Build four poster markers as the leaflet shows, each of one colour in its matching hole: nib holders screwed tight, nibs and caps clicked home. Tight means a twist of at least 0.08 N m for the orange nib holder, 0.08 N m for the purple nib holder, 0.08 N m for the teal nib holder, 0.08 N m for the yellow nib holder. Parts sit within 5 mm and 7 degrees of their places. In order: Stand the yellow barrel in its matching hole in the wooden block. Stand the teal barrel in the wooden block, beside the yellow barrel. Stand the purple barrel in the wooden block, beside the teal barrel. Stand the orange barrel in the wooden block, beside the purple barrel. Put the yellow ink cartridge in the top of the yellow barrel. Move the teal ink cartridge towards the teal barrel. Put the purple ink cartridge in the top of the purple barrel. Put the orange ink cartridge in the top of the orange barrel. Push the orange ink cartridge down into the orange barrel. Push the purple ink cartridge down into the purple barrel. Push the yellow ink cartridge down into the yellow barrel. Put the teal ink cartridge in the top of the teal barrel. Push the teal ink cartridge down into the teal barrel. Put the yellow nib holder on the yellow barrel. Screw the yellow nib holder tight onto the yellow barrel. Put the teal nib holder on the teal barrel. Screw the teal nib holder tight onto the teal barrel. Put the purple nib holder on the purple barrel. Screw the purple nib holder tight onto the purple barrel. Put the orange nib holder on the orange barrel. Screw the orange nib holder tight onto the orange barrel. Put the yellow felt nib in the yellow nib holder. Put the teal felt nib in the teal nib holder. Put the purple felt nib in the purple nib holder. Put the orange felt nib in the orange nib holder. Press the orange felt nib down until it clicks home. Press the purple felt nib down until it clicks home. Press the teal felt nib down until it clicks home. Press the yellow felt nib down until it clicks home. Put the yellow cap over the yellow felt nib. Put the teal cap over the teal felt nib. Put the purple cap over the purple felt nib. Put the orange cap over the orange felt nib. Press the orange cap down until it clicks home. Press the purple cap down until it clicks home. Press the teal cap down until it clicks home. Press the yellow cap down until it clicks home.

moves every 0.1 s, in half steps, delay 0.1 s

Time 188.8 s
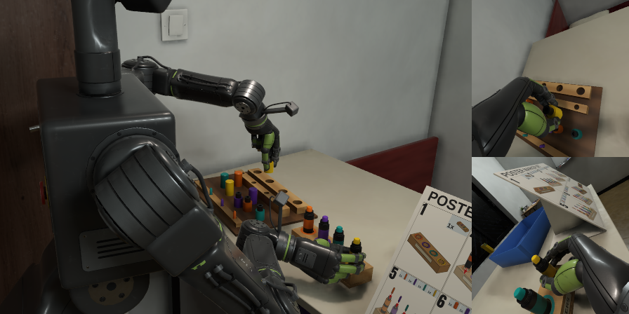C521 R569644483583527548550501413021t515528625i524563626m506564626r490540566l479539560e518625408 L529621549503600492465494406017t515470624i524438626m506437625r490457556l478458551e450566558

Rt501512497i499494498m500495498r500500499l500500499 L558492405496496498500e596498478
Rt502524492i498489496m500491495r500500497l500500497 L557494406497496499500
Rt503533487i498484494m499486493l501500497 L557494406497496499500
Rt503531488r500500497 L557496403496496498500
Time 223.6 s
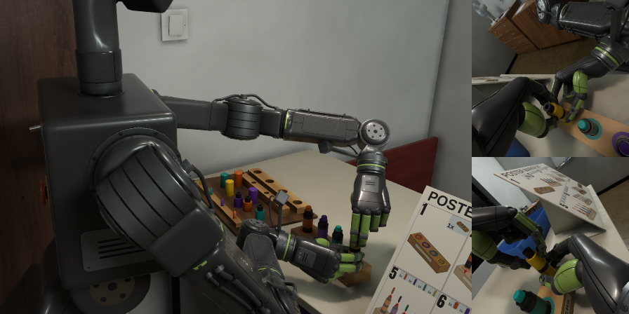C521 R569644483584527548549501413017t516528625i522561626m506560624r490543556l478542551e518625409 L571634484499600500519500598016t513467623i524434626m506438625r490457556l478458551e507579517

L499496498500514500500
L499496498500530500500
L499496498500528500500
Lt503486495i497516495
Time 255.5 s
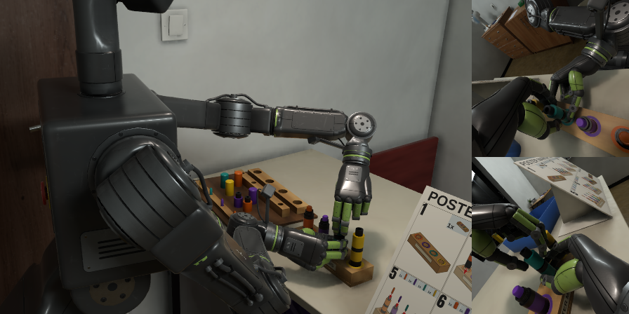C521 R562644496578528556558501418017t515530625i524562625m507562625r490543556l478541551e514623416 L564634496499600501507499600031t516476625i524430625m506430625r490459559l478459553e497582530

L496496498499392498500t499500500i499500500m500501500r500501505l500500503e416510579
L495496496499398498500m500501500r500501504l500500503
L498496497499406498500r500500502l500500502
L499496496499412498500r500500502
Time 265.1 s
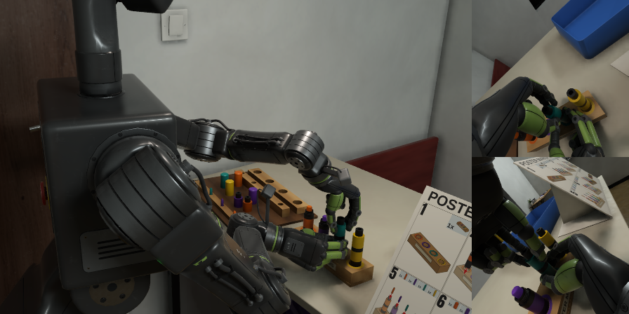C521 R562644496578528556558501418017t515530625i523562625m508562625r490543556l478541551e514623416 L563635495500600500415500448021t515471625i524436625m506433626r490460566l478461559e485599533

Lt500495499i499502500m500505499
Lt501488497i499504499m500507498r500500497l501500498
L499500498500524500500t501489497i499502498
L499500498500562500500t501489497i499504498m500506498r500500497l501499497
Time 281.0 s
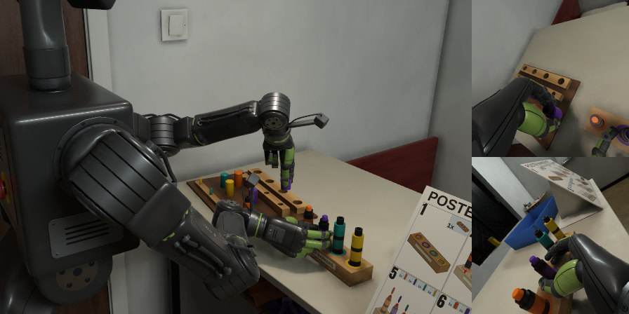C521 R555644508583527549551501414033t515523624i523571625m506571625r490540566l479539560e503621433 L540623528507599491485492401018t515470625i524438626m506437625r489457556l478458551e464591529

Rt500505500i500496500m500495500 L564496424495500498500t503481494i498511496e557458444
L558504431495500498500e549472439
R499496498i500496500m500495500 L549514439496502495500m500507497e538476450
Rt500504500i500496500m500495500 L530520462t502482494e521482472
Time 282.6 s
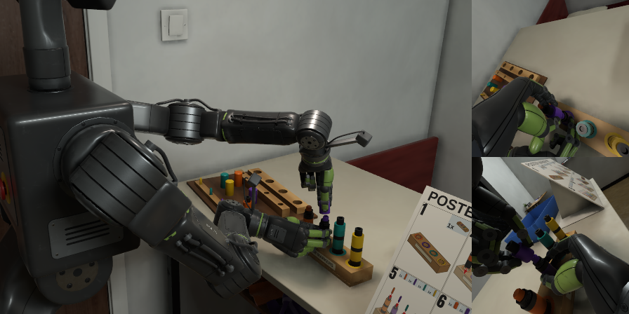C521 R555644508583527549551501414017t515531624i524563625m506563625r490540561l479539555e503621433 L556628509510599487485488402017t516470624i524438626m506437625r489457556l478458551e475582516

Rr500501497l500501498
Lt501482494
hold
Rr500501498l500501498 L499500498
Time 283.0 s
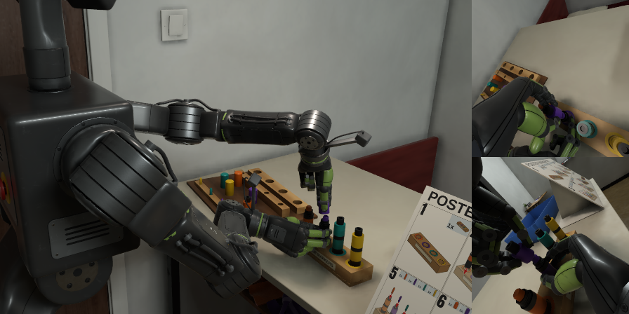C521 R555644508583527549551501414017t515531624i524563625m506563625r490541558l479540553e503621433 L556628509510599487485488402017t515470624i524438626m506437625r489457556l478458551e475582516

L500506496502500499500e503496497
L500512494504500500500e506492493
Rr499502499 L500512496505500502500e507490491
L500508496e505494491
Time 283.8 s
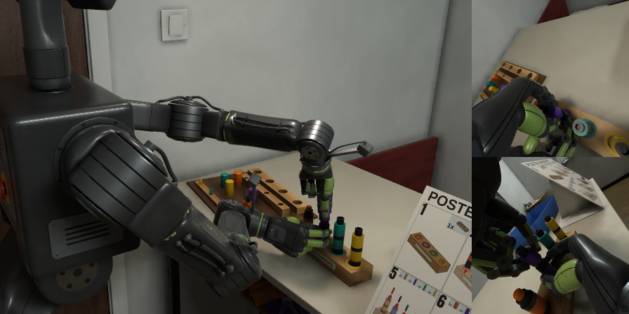C521 R555644508583527549551501414017t515531624i524563625m506563625r490543556l478541551e503621433 L557632508509599489485491402017t515470624i524438626m506437625r489457556l478458551e476580515

L501500493512500508500e517490467
L503500492516500513500
L501500493519500514500
L500502496515500511500
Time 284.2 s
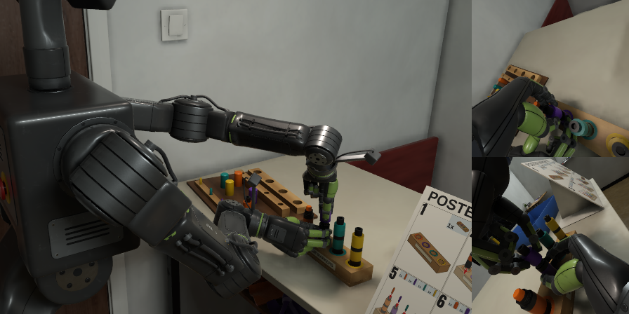C521 R555644508583527549551501414017t515531624i524563625m506563625r490543556l478541551e503621433 L558632508500600500485500401017t515470624i524438626m506437625r489457556l478458551e480578506

hold
L497500499
hold
hold
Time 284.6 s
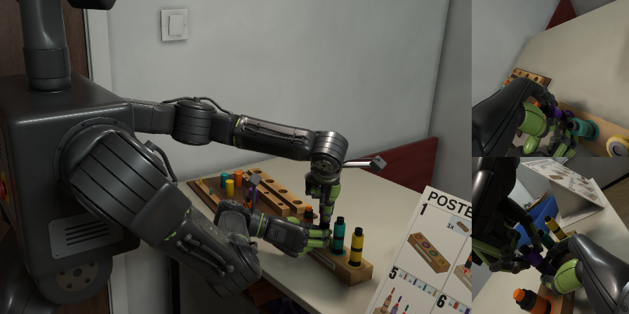C521 R555644508583527549551501414017t515531624i524563625m506563625r490543556l478541551e503621433 L558633508498600503486503401017t515470624i524438626m506437625r489457556l478458551e481577504

L497498499500534500500
L496500500500568500500
L494500502500586500500
L494500502500596500500e448500596
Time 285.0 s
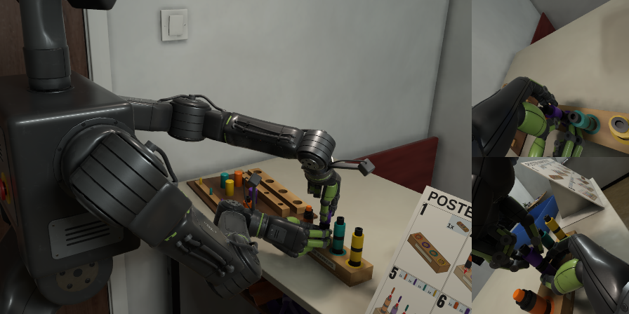C521 R555644508583527549551501414017t515530624i524563625m506563625r490543556l478541551e503621433 L557633508499600504447503415017t515470624i524438626m506437625r489457556l478458551e475579518

L494500502500602500500
L494500500500604500500e444494579
L496500502499598498500
L496498502497588499500e463490543
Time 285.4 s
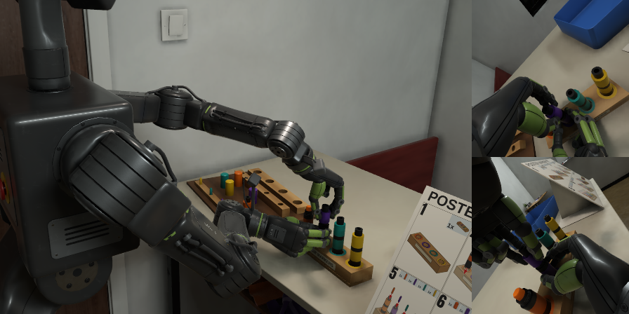C521 R555644508583527549551501414017t515530624i524562625m506563625r490543556l478541551e503621433 L556633508502600503404502473017t515470624i524438626m506437625r489457556l478458551e464578535

L498500501498582501500
Rt505530488m499485494 L499500503500576500500
L499498503499570498500
L499498503499568498500
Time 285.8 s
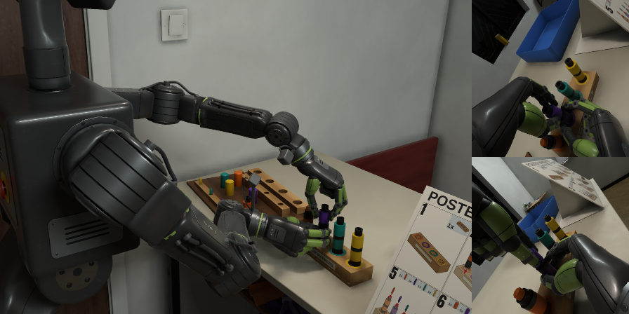C521 R555644508583527549551501414017t515530624i524562625m506563625r490543556l478541551e503621433 L556633508503600501404502529017t515469624i524438626m506437625r489457556l478458551e460578538

L499500503500570500500
L499500503501572502500
L498498501500568500500t500488497i499508498m500506498
L499498498497544499500t500497499i500503499m500502499
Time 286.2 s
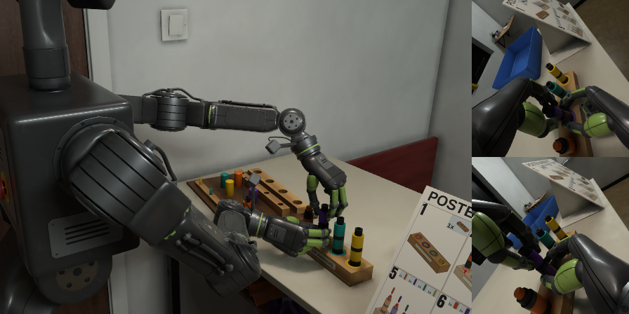C521 R555644508583527549551501414017t515530624i524562625m506562625r490543556l478541551e503621433 L556633509503600499431503572017t515469624i524438626m506437625r489457556l478458551e466581531

Lt500501500i500499500m500499500
L497498499501496502500t500503500i499497500m500497500
L496498502501480502500t500505500i499494500m500495500
L498496501501456502500t500507500i499493499m500493500r500501502l500500503e477490533
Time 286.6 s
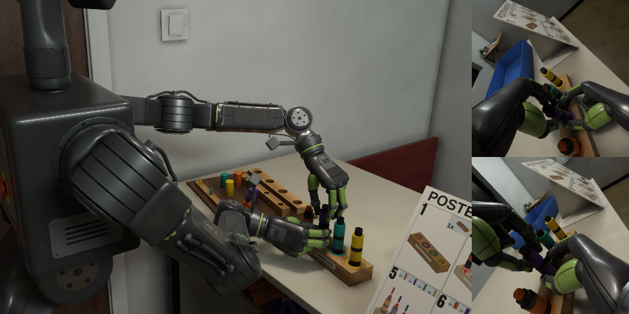C521 R555644508583527549551501414017t515530624i524562625m506562625r490543556l478541551e503621433 L556633509503600499432503573024t515472624i524434626m506433625r489457556l478458551e466581531

L497496499499436503500t500504500i499494499m501494500r500502506l501502505
L497496497499428503500m501498500r500501504l501502506
L498496494499428503500i501500500m500501500r501503504l501502504e484484519
L500496494499430503500i500502500m500502500r501502504l500500502e493502505
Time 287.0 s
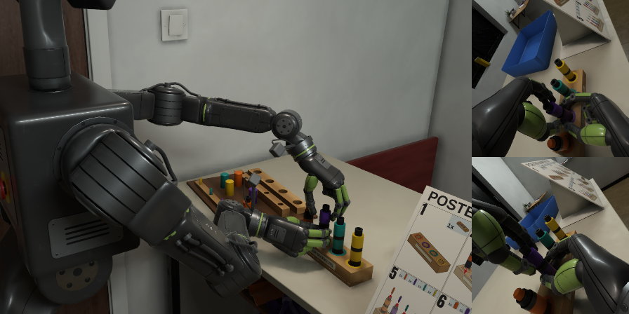C521 R555644508583527549551501414017t516530624i524562625m506562625r490543556l478541551e503621433 L556633509501600500405501532033t515477624i523428625m506429625r490459561l478460557e461577538

L500498496499428503500i500502500l500500502
L500498496498420501500r500500502
L500496496500414500500r499499502l501501502
L500498496500408500500
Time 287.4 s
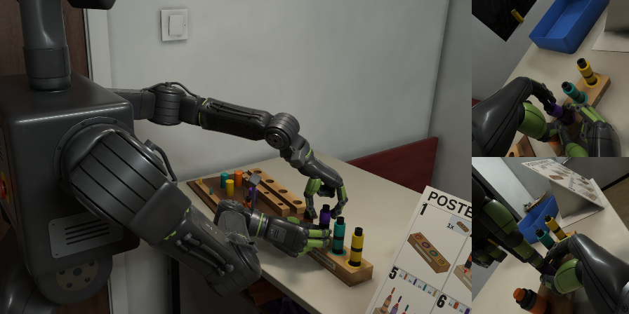C521 R555644508583527549551501414017t516530624i524562625m506562625r490543556l478541551e503621433 L556633508500600499403500475032t515477624i523430625m506430625r490461565l478460559e463577536

L500498496500402500500r500499501
L501498497500398500500
L500498496501398502500t500495500i500504500m500505500e559500411
L500498496501400502500
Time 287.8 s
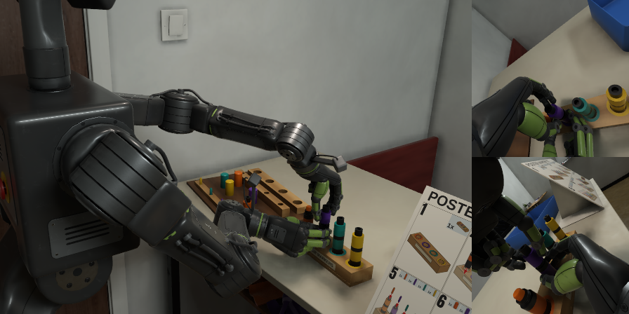C521 R555644508583527549551501414017t516530624i524562625m506562625r490543556l478541551e503621433 L556633508500600499445500417030t515476624i523431625m506431625r490460566l479461560e473578522

L498496496501408502500i500504500m500505500
L497498497500442500500t500496500i500504500m500505500
Lt500496500i500504500m500505500
Lt500501500i500502500m500505500
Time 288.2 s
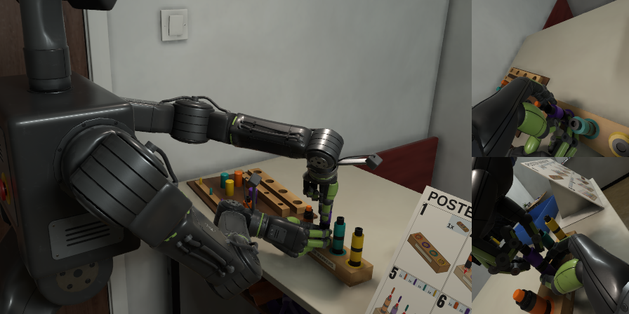C521 R555644508583527549551501414017t516530624i524562625m506562625r490543556l478541551e503621433 L557633508500600500485500401020t515472625i524435625m506437626r490460566l479461560e480578508

Lt500499500m500501500
Lt501492498i500503499m500503498r500500499l500500499
Lt501484496i499506498m500505497r500500497l500500497
L499500498500520500500t501486496i499505498l501500497
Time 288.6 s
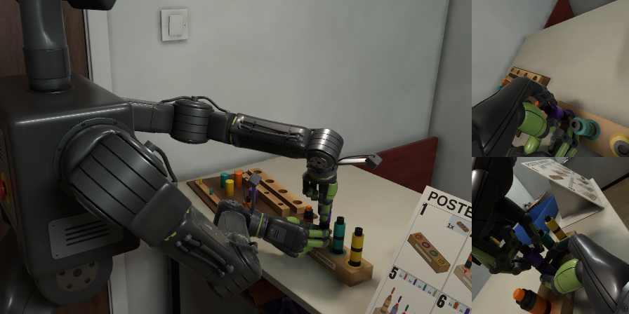C521 R555644508583527549551501414017t516530624i524562625m506562625r490543556l478541551e503621433 L557633508500600500485500401018t515471624i524436625m506439625r490460565l479461559e480578508

L498500501500560500500i499506498r500500497e473502567
Rt502530487m500487494 L497500503500590500500t501487496i499507498m500506498r500500497l501499497
L495500504500600500500t501485496i499508498
L497500503498602501500t501484495i499509498m499508497r500500497e449498581
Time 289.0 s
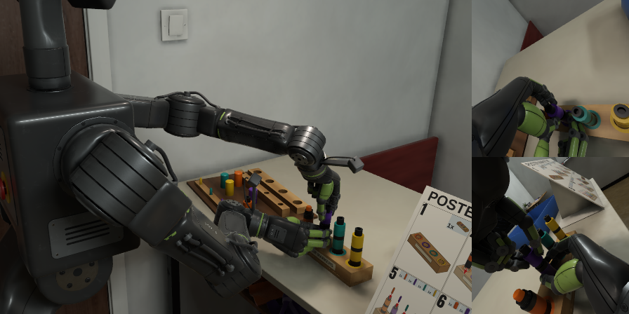C521 R555645508583527549551501414017t516530624i524562625m507562625r490543556l478541551e503621433 L557633508500600500434500425017t515469624i524436625m507439625r491460561l479460555e471579524

L500500500498604501500r500500497l500500498
L500500500500600500500l500500498
L500500500499592498500t502484495r499499498l500500498e469492536
L500500500499584498500
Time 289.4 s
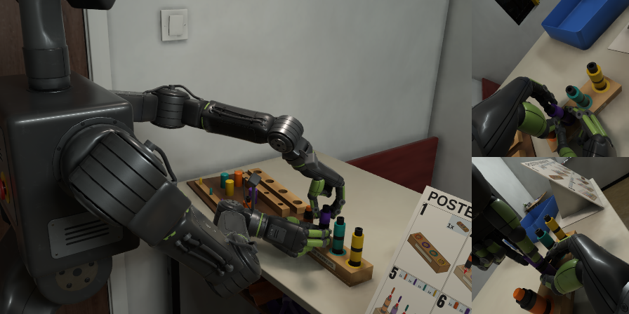C521 R555645508583528549551501414017t516530624i524562625m507562625r490543556l478541551e503621433 L557633509499600500401499487016t515469624i524436625m506440625r491460558l479460553e463577536

L500498500499578498500
L501500497499574498500t501484495i498510497m500506497r500499499l500499499
L501498497500574500500
L501498497500576500500
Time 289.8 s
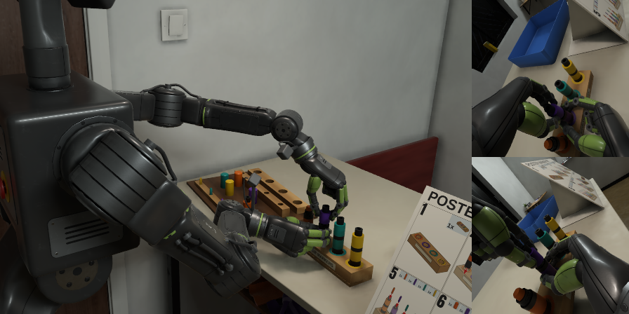C521 R555645508583527549551501414017t516530624i524562625m507562625r490543556l478541551e503620433 L557633509499600499409499542016t515469624i524436625m506440625r490459557l478459552e463579535

L502500499500578500500m500506498r500499499l500499499
L499500498501566497500t501490498i499506499m500504499
L496498495501540497500t500498500i500501500m500501500r500500501l500501500
L497498497502514499500t500502500i500498500m500498500r500501501l500501501
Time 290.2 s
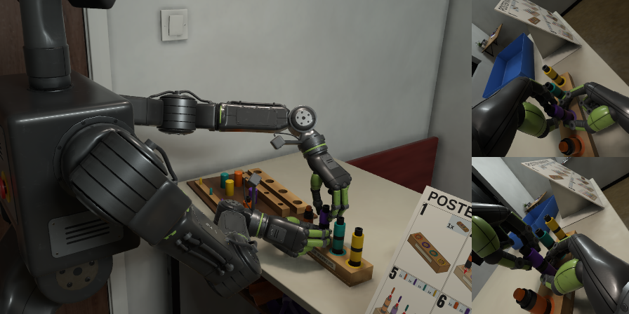C521 R555645508583527549551501414017t515530624i524562625m507562625r490543556l478541551e503620433 L558633509500600499436501577017t516470624i524435626m506440625r490458556l478459551e470580526

L497498499502494499500t500504500i500496500m500496500
L498498501502474499500t500505500i500494500m500492500r500500501l501500501
L496498502501450502500t500505500i500496500m500492500r500500502l500500502e469496545
L496496500500434500500t500503500i500499500r500499504l501501505
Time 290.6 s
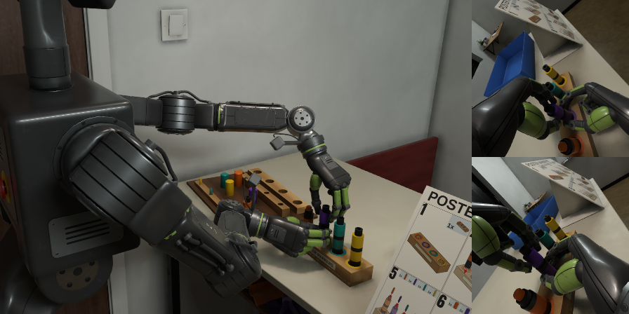C521 R555644508583527549551501414017t515530624i524562625m507563625r490543556l478541551e503621433 L557633509499600500423499564029t515475624i524430626m506432625r490459558l478459553e467580531

L495496498499428498500r500500504
L495496493499426498500l500501502e477500524
L496498495500424500500r500500502l500500502e489524505
L498498494498420501500m501500500r500500502e499528492
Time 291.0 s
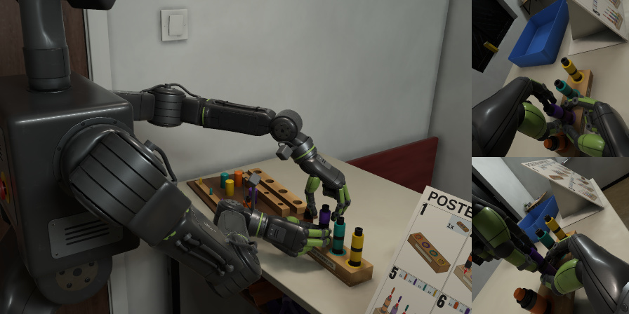C521 R555644508583527549551501414017t515530624i524562625m507563625r490543556l478541551e503621433 L556633508499600500401499516031t515476624i524430626m506430625r490459562l478461557e461580537

L498498496500414500500
L498496496500410500500r500500502l500500502
L500496496500402500500
L500498496500394500500t500495500i500506500m500505500r500501502
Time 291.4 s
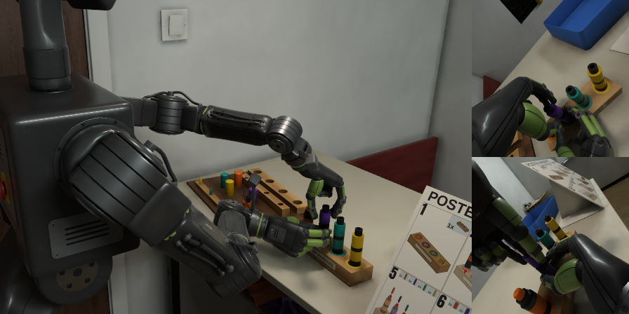C521 R555644508583527549551501414017t515530624i524562625m507563625r490543556l478541551e503621433 L556633508500600499413499451031t515476624i524430626m507430625r490459565l478461559e466582531

L500498494501390502500l501500501e562494412
Rt504530488m498485493 L500498496501400502500i500507500m500505500e559474411
L498496496503440501500t500496500m500505500
L497498499503478501500t500496500i500501499m500505500
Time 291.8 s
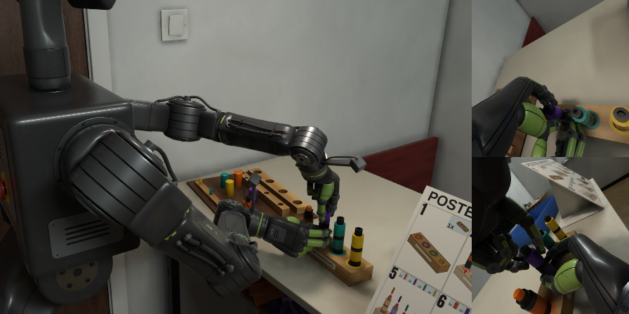C521 R555644508583527549551501414017t516530624i524562625m506562625r490543556l478541551e503621433 L557633507500600499461500408021t515472624i524436626m507435626r490460566l479461560e476580516

L496498502t500499500i499503499m500501500
Lt500492498i499506498m499503498r500500499l500500499
L497498499500512500500t501488496i499508498m499505497r500500497l500500497
L500498500500550500500
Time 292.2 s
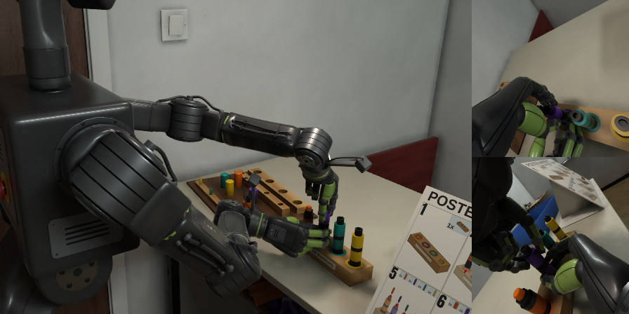C521 R555644508583527549551501414017t516530624i524562625m506562625r490543556l478541551e503621433 L557633508500600500459500409018t515470624i524437625m506437625r490460565l479461559e476580516

L498500501500590500500t501488497i499509498m500505498r500500497l501500497
L494500502500608500500i498509498m500505498r500500497l501499498e441498589
L494498502500608500500t500486496i498510497m500506498l501499498
L496498502498600501500t500484495i498510497m500507498r500500497l500500498
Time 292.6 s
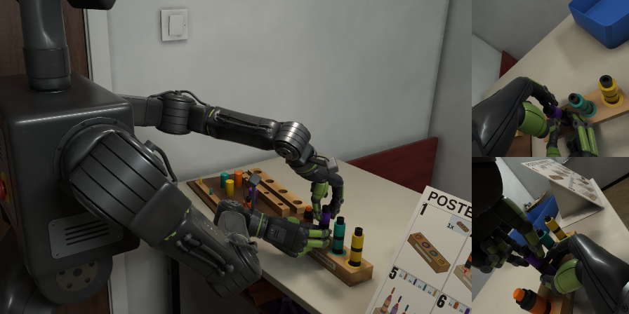C521 R555644508583527549551501414017t516530624i524562625m506562625r490543556l478541551e503621433 L556633508499600500409499458018t516470624i524438626m506437625r491460561l479460555e466580532

L498500501497592499500t501483495i498511497l500500498e469492536
L500498500499584498500r499500497l500500498
L498498501499578498500t501484495l500500498
L498500501500576500500
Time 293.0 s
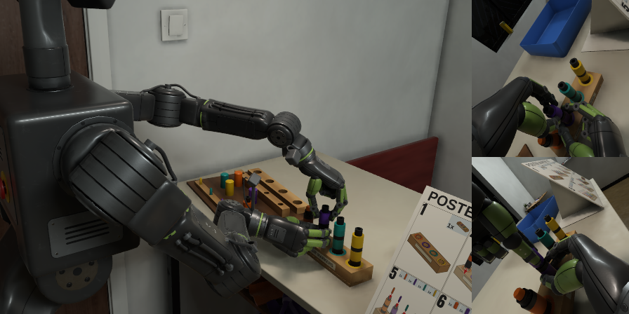C521 R555644508583527549551501414017t516530624i524562625m506562625r490543556l478541551e503621433 L556633508499600500402499520017t515470624i524438626m506437625r490460558l479460553e461579537

L499500503500576500500i498511496m500508497r500499498l500499498
L500498500500576500500
L500498500500576500500t500485495m500507497r500499499
L497498499497560499500t500493498i499505499m500503499
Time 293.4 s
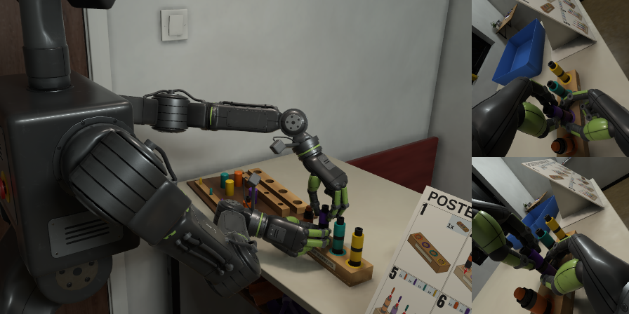C521 R555644508583527549551501414017t515530624i524562625m506562625r490543556l478541551e503620433 L557633509499600500427499569017t515470624i525438626m507437625r490459556l478459551e467581529

L497498497497532499500t500501500i500499500m499500500r500501501l500501501
L497498499500506500500t500502500i500497500m500498500
L497496499502490499500t500504500i500496500m500496500
L496498502502466499500t500507500i499492499m500494499r500500502l500500502
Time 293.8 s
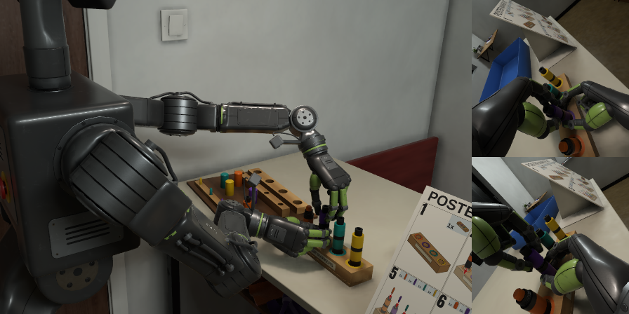C521 R555644508583527549551501414017t515530624i524562625m506562625r490543556l478541551e503621433 L557633509500600499435500576023t515472624i525434626m506434626r490460557l478460552e469581527

L496498500500442500500t500504500i499493499m500494499r500499505l501502503e462498550
L495496498500428500500i499495499m500497500l501501505
Rt503530488m500486494 L496496495500426500500i499500500r500501504
L498498494499426498500i500502500m500501500r500501503l500500503e486492519
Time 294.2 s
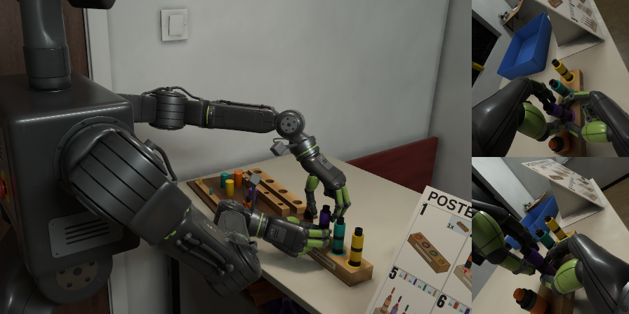C521 R555644508583527549551501414017t516530624i524562625m506562625r490543556l478541551e503621433 L556634509499600500407499537033t515476624i524428625m506429625r490460562l479461557e462579536

L500496494497424499500m500501500r500500502
L500496494498420501500r500500502l500500502
L500496496500418500500
L500498496500412500500r500500502
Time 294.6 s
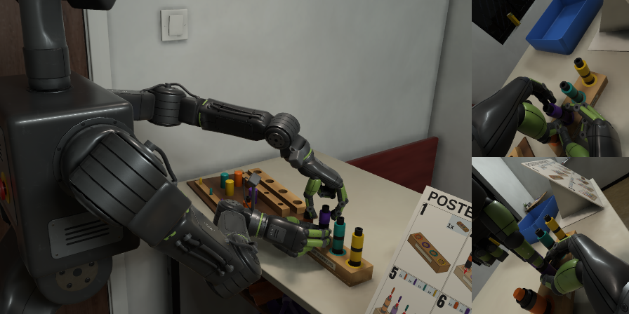C521 R555644508583527549551501414017t516530624i524562625m507562625r490543556l478541551e503621433 L556633508499600499402499481031t515476624i524430625m506430625r490460565l478461559e463578536

L500498496500402500500
L500498496500396500500
L500498496500396500500m500501500e559498416
L500498496501400502500t500496500i500504500m500505500
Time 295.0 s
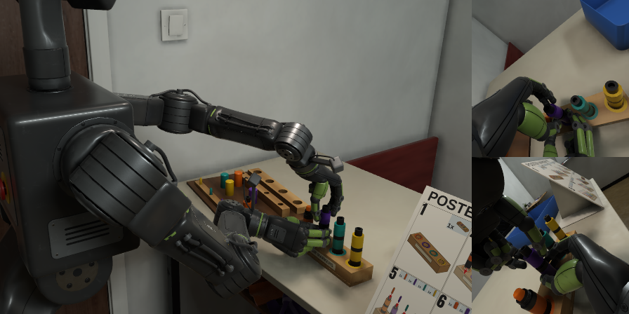C521 R555644508583527549551501414017t516530624i524562625m507562625r490543556l478541551e503621433 L556633508500600499440500420031t515476624i524430625m506430625r490460566l478461559e472579523

L500498496501408502500
L498500496501422502500i500504500m500505500e542482401
L497500497501454502500t500497500i500505500m500505500
L497494499500484500500t499497500m500501500
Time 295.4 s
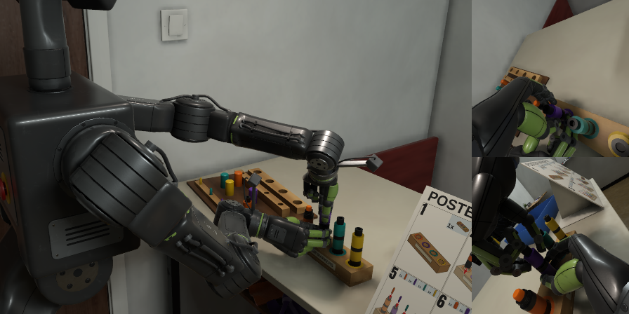C521 R555644508583527549551501414017t516530624i524562625m507562625r490543556l478541551e503621433 L557633507500600500490500400022t516472624i524435625m506435626r490460566l479461559e481576505

Li500505500m500499499
Li499501500m500503499
L497498499500510500500t501491498i499504499m500507498r500500498l500500498
L497500499500542500500i499504498r500500497l501500497
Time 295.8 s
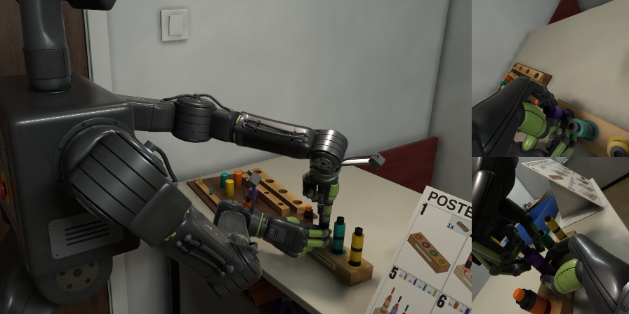C521 R555644508583527549551501414017t516530624i524562625m507562625r490543556l478541551e503621433 L557633508500600500489500401020t515471624i524436626m506436625r490460566l478461559e481576505

L498500501500574500500t501489497i499505498
L494500502500592500500i499505498r500500497l501499497e454498599
L494500502500600500500t501488496i499506498m500506498r500500497
L496500502498606501500t501487496i499507498m499507497l500500498
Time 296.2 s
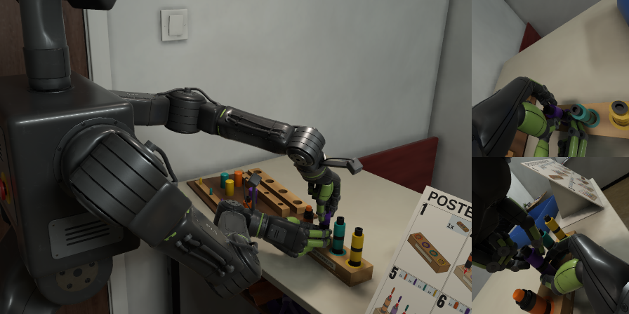C521 R555644508583527549551501414017t516530624i524562625m507562625r490543556l478541551e503621433 L557634508499600500432500427019t516470624i523436625m506437625r490460562l479460555e472576525

L496500502497608499500t501485496i499508498m499508497r500500497l500500498e449500570
L498498501499598498500l500500498
L498498501499586498500r500499497l500499498e474492532
L500500500498578501500l500499498
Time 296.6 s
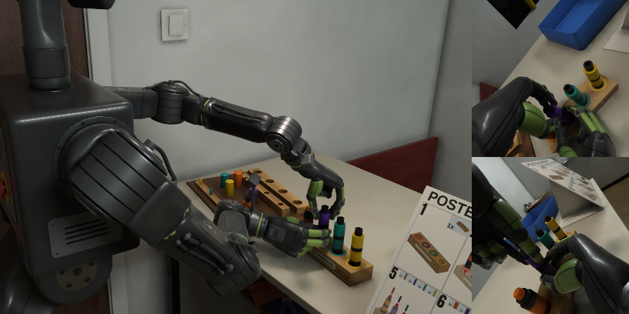C521 R555644508583527549551501414017t515530624i524562625m507562625r490543556l478541551e503621433 L556634508499600500400499490018t516470624i524436625m506437625r491460559l479460553e463575537

L501498502500574500500
L501500502499572498500r499499499l500499499
L501500502499570498500
L498498501500570500500
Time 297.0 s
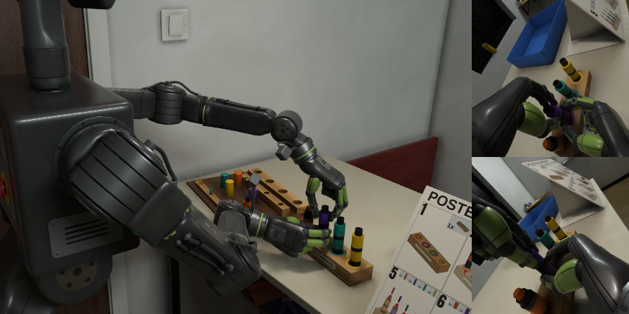C521 R555644508583527549551501414017t515530624i524562625m507562625r490543556l478541551e503621433 L557634509499600499409500542018t516470624i524436625m506437625r490459557l478459551e462578536

L500498500502574499500t500486495r500499499
L500500500502572499500t500489497i499507498m500506498
L498498496500550500500t500496499i500503499m500502499
L497498497500522500500t500501500i500499500m500499500r500501501
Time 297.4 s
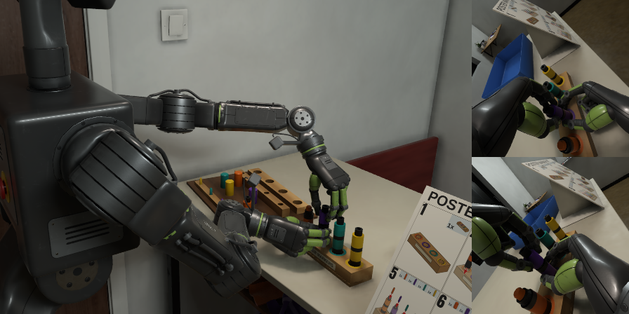C521 R555644508583527549551501414017t515530624i524562625m507562625r490543556l478541551e503621433 L557634509499600499438500579018t516470624i524436625m506437625r490458556l478458551e471579525

L497498499502500499500t500503500i500497500m500497500
L496498502502484499500t500505500i500495500m500495500
L496498502502460499500e472500544
L496496500500438500500
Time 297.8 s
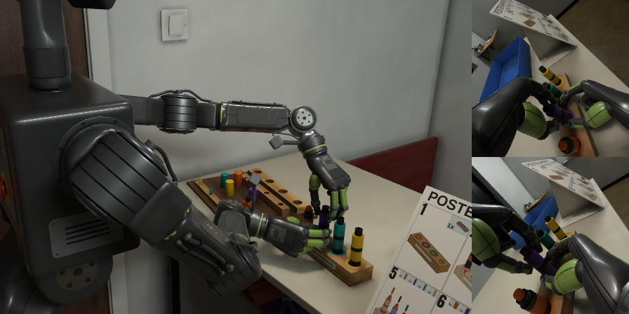C521 R555644508583527549551501414017t515530624i524562625m507562625r490543556l478541551e503621433 L557634509499600500429500571028t516474624i524431625m506432625r490459557l478459551e468579529

L494496496500428500500m500498500r500500502l500501501
L496496495499428498500r500500503l500501503
L498496494499430498500l500501503
L500496494498428501500r500500504l501501504e495500504
